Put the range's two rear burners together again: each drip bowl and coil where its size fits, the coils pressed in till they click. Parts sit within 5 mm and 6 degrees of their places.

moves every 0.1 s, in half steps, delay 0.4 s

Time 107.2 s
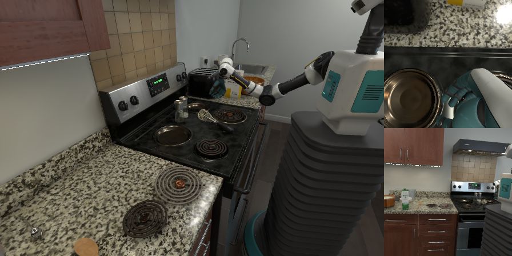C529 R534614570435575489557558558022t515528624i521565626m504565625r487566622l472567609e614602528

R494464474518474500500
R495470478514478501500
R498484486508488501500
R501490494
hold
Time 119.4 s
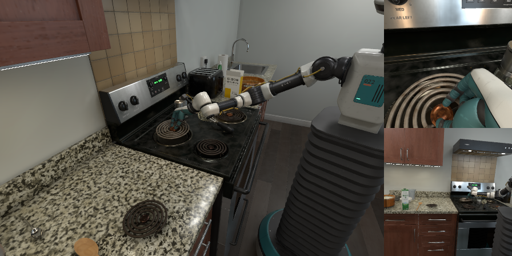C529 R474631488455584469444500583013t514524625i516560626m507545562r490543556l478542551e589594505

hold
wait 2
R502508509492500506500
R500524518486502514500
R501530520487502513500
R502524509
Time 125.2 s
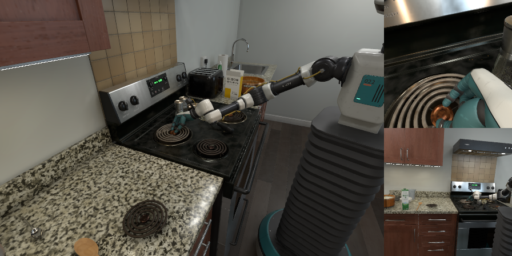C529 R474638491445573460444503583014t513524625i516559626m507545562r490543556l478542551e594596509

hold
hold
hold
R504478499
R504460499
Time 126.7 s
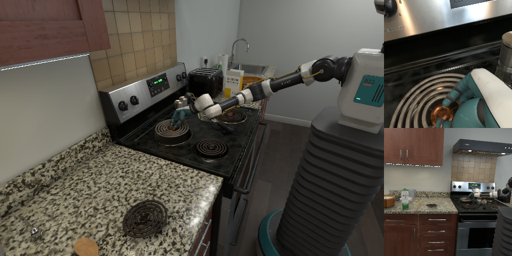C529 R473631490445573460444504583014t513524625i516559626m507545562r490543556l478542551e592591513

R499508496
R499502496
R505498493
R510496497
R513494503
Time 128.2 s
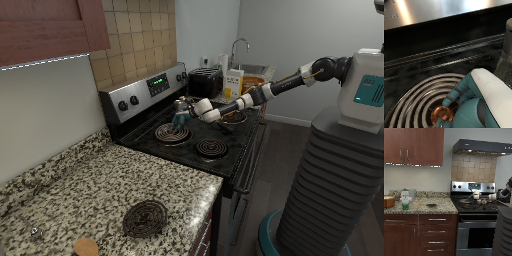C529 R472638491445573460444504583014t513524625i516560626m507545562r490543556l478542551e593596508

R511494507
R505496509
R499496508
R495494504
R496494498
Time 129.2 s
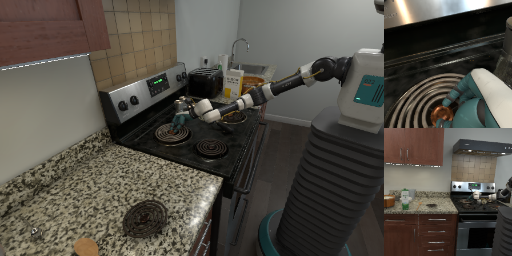C529 R473638491445573460444504583014t513524625i516559626m507545562r490543556l478542551e593596508

R503478497
R503460497
R504452499
R506458501
R504474499
R502486499
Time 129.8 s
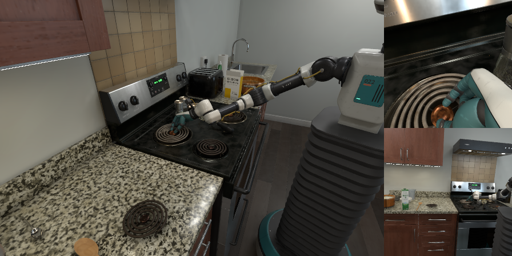C529 R473638491445573460444504583014t513524625i516560626m507545562r490543556l478542551e593596508

hold
hold
R504494499
R504502499
R504516499
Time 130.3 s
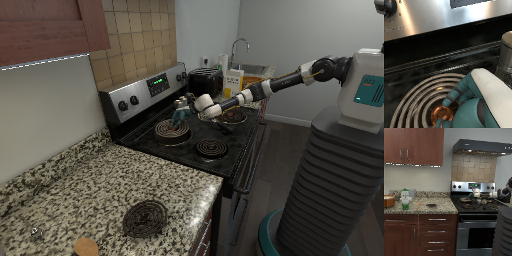C529 R473631490445573460444504583014t513524625i516559626m507545562r490543556l478542551e592591512

R503526500
R503524500
R502514499
R500504497
R502498496
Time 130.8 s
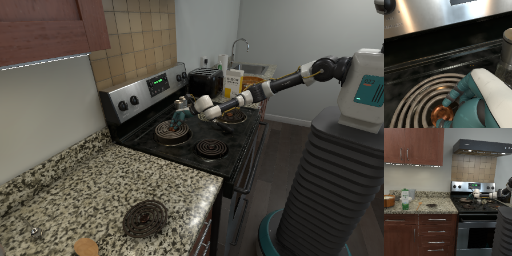C529 R473634490445573459444504583014t513524625i516559626m507545562r490543556l478542551e592592511

R507496496
R512496498
R510494502
R507496505
R502496506
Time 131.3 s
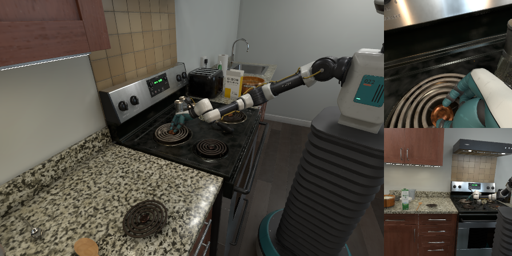C529 R473637490445573460444504583014t513524625i516560626m507545562r490543556l478542551e593596508

R499496506
R496494501
R497494497
R501494492
R504496492
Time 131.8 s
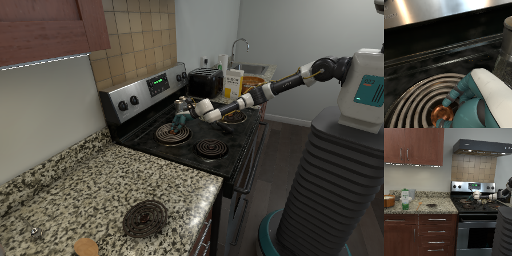C529 R473638491445573460444504583014t513524625i516560626m507545562r490543556l478542551e593596509

R508496494
R510494500
R510494502
R507494505
R505496506
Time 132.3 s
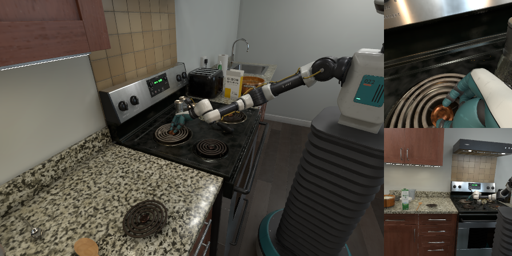C529 R473638490445573459444504583014t513524625i516560626m507545562r490543556l478542551e593597507

R499494506
R496496501
R499496496
R503498495
R506496495
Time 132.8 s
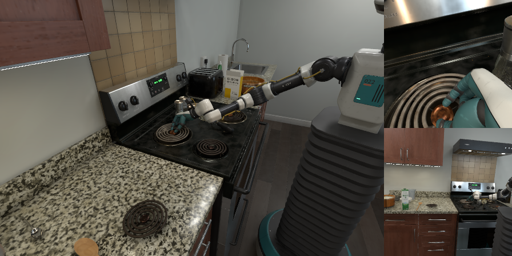C529 R474638491445573460444504583014t513524625i516559626m507545562r490543556l478542551e593596509

hold
hold
hold
R504478499
R504460499
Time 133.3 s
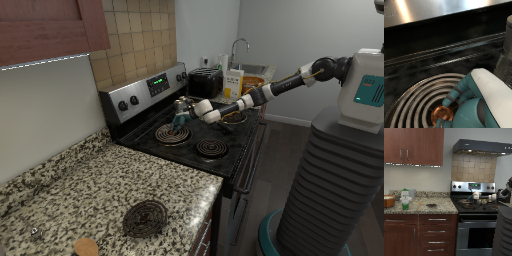C529 R473639491445573460444504583014t513524625i516560626m507545562r490543556l478542551e593597508

R503452500
R503458500
R504472499
hold
hold
hold
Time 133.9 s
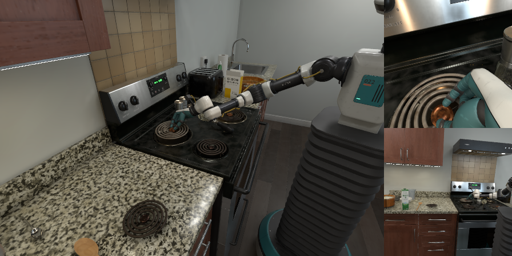C529 R473633491445573460444504583014t513524625i516559626m507545562r490543556l478542551e593593511

R503508500
R503522500
R504528499
R503520497
R499510496
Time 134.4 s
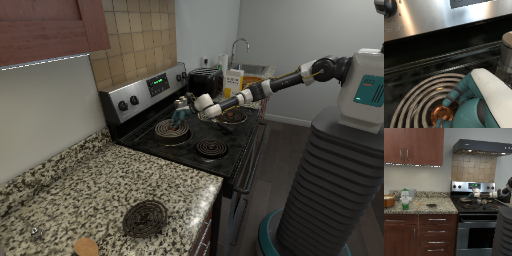C529 R473631491445573460444504583014t513524625i516559626m507545562r490543556l478542551e592591512

R498502494
R503498495
R510496497
R514494501
R512494505
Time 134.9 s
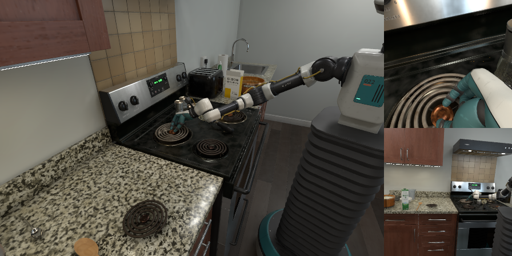C529 R472637490445573460444504583014t513524625i516560626m507545562r490543556l478542551e593596508

R508496509
R500496510
R494494505
R493494498
R495494491
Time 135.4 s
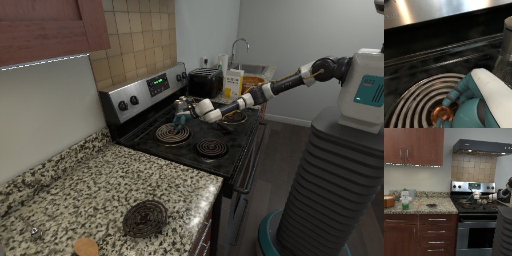C529 R474638490445573460444504583014t513524625i516559626m507545562r490543556l478542551e593596509

R501496489
R507494489
R513496494
R514496501
R511494507
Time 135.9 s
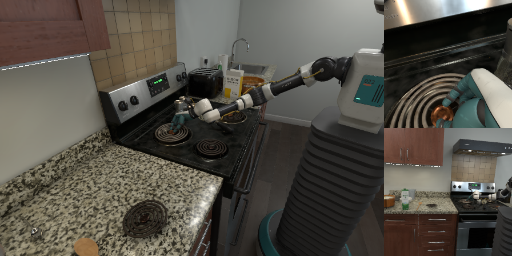C529 R472638491445573460444504583014t513524625i516559626m507545562r490543556l478542551e593596508

R505494509
R499496508
R495496504
R496494498
R501496494
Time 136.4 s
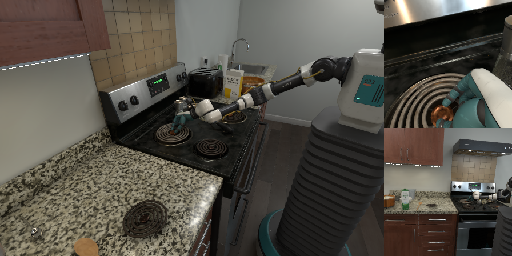C529 R474638491445573460444504583014t513524625i516559626m507545562r490543556l478542551e593596509

R506498495
hold
R506496498
hold
hold
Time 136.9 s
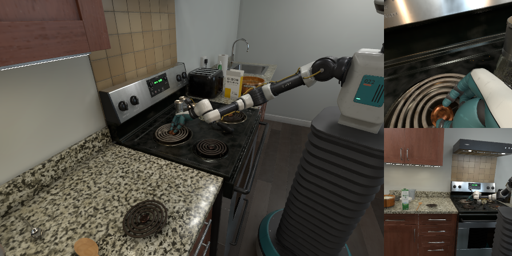C529 R473639491445573460444504583014t513524625i516559626m507545562r490543556l478542551e593596508

hold
R504476499
R504460499
R503452500
R503458500
R503472500
hold
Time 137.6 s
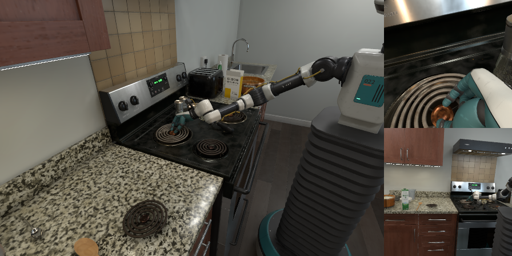C529 R473638491445573460444504583014t513524625i516560626m507545562r490543556l478542551e593596508

R503494497
hold
hold
R504508499
R504522499
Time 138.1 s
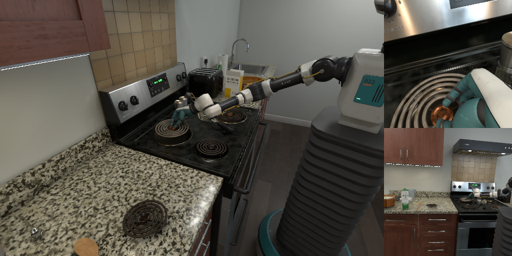C529 R473631491445573460444504583014t513524625i516559626m507545562r490543556l478542551e592591512

R504528499
R503522500
R500510497
R499502496
R503496495
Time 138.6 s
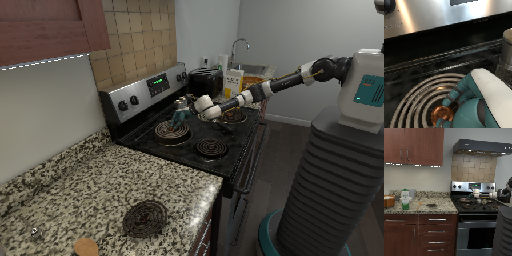C529 R473633491445573459444504583014t513524625i516559626m507545562r490543556l478542551e593593511

R509496498
R511494501
R509494505
R505496506
R499496506
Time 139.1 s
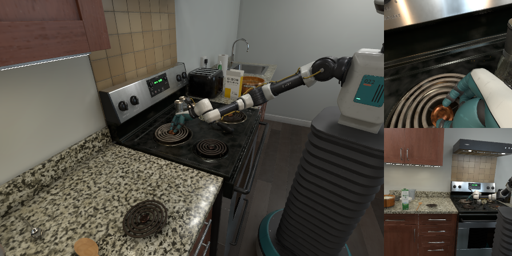C529 R473638490445573459444504583014t513524625i516560626m507545562r490543556l478542551e593596508

R497494503
R496494498
R499496496
R504496492
R506494492
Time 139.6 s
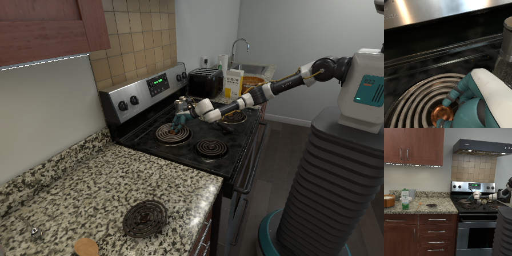C529 R473638491445573460444504583014t513524625i516560626m507545562r490543556l478542551e593596509

R509494495
R511496501
R509494505
R505494506
R501494504
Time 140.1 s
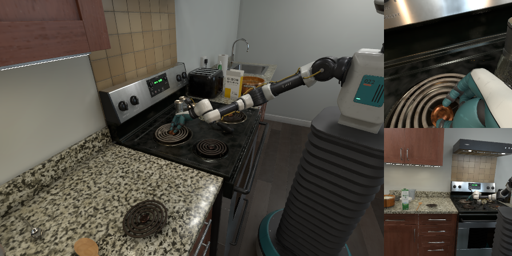C529 R473638490445573459444504583014t513524625i516559626m507545562r490543556l478542551e593597507

R497496503
R496496498
R502498496
R506496495
hold
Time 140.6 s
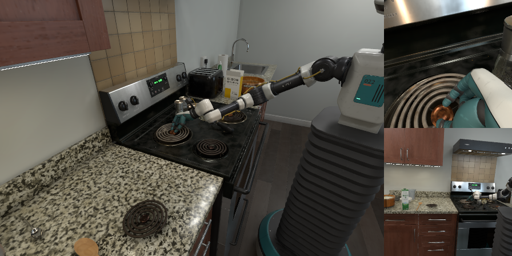C529 R473638491445573460444504583014t513524625i516560626m507545562r490543556l478542551e593596509

hold
hold
R504478499
R504462499
R503452500
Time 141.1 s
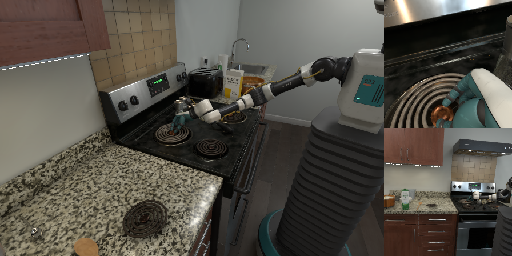C529 R473639491445573460444504583014t513524625i516559626m507545562r490543556l478542551e593597508

R503458500
R504472499
hold
hold
hold
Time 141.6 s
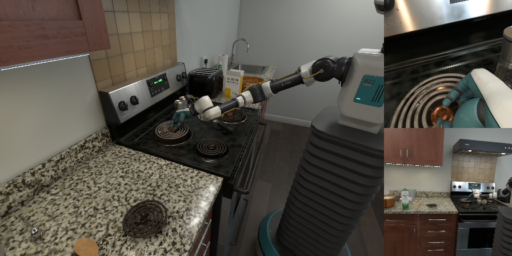C529 R473633491445573460444504583014t513524625i516559626m507545562r490543556l478542551e593593511

R502508499
R502522499
R503528497
R504520499
R502510496
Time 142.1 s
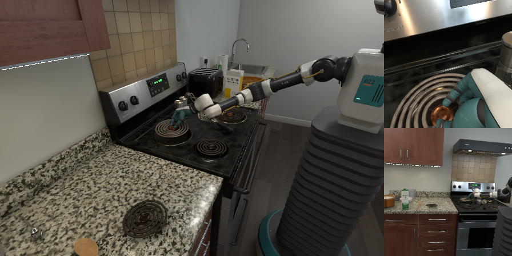C529 R473631491445573460444504583014t513524625i516559626m507545562r490543556l478542551e592591512

R499502496
R503498495
R509496495
R514494501
R511492507
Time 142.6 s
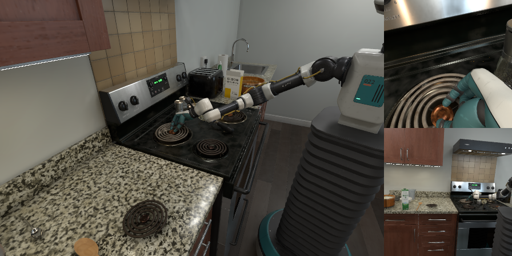C529 R473637490445573460444504583014t513524625i516559626m507545562r490543556l478542551e593596508

R506494511
R499496508
R495496504
R495494497
R496494493
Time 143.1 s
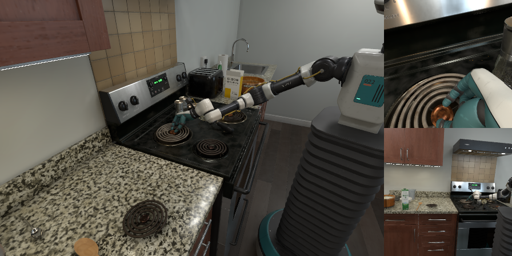C529 R474638491445573460444504583014t513524625i516559626m507545562r490543556l478542551e593596509

R501496489
R507496489
R512496493
R514494501
R511494507
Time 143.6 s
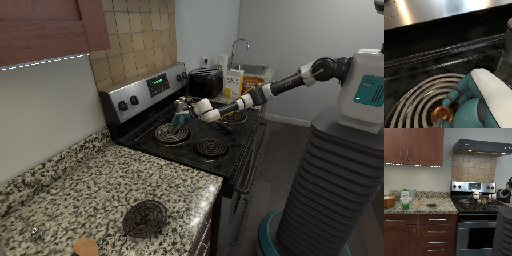C529 R472638491445573460444504583014t513524625i516560626m507545562r490543556l478542551e593596508

R506494511
R499496508
R495494504
R495496497
R501498494
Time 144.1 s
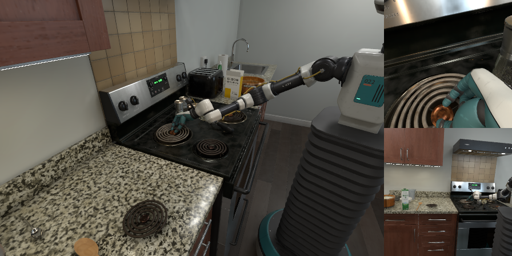C529 R474638491445573460444504583014t513524625i516559626m507545562r490543556l478542551e593596509

R506498495
R507496496
hold
hold
R503478497
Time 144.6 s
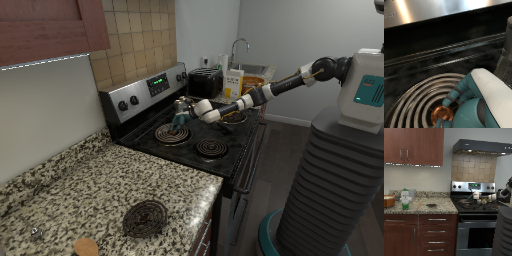C529 R473639491445573460444504583014t513524625i516559626m507545562r490543556l478542551e593597507

R503460497
R503452500
R506458501
R504472499
hold
hold
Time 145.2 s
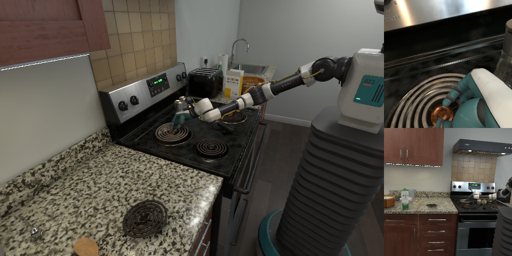C529 R473637490445573460444504583014t513524625i516559626m507545562r490543556l478542551e593595509

hold
R504508499
R504522499
R504528499
R502520499
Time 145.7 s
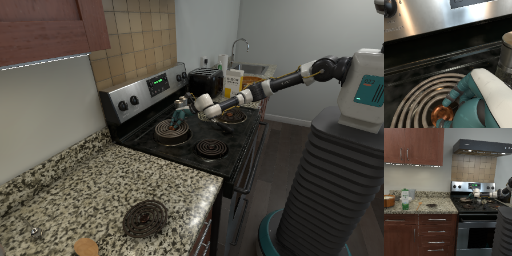C529 R473631491445573460444504583014t513524625i516560626m507545562r490543556l478542551e592591512

R500510497
R500502497
R505498496
R507496496
R510494500
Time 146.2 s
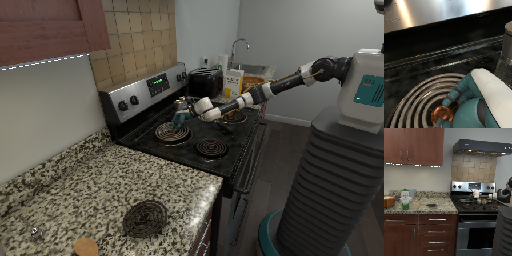C529 R473636491445573460444504583014t513524625i516560626m507545562r490543556l478542551e593595509

R509494505
R505496506
R501496507
R497494503
R496494498
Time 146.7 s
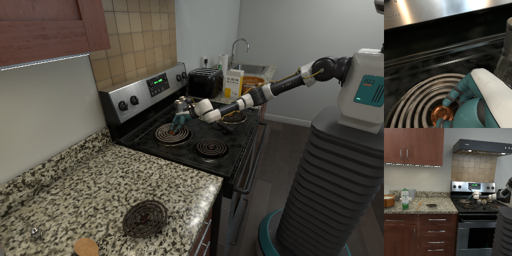C529 R473638490445573460444504583014t513524625i516559626m507545562r490543556l478542551e593596508

R499496493
R504496492
R506494492
R509494495
R511496501
